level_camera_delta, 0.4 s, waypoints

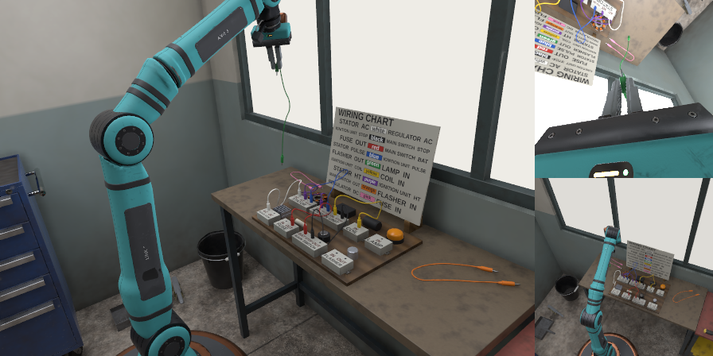R 15 139 1234, 9 92 37, -97 -1 24, 10. Base. Camera 658, -4 39 92, 100 10 0

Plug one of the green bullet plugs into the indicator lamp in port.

R502499497500501500490 B500500500
